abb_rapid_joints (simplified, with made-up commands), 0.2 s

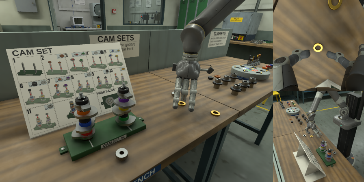R joints 46 34 42 120 -46 46 -114, 510 -76 42, -1 2 -100, -51 86 2, 48, tips 0 -37 158, 30 124 157, 0 35 160, -30 124 157. Torso joints 769. Camera 206 516 362, 65 -63 -43, -68 -73 3
MoveAbsJ [46.2,33.6,42.5,119.8,-46.3,46.4,-113.9], v10, fine, tool0;
g_MoveTo 48.3;
Set_thumb [0.0,-37.0,157.9];
Set_index [30.3,124.5,156.8];
Set_middle [0.0,34.7,159.7];
Set_ring [-30.3,124.2,157.0];
Set_torso [768.7];

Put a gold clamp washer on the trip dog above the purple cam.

MoveAbsJ [45.2,34.9,41.3,119.8,-47.3,45.1,-112.5], v30, fine, tool0;
g_MoveTo 48.6;
Set_thumb [0.0,-37.3,157.9];
Set_index [30.3,124.5,157.5];
Set_middle [0.0,35.0,159.9];
Set_ring [-30.3,123.9,157.7];
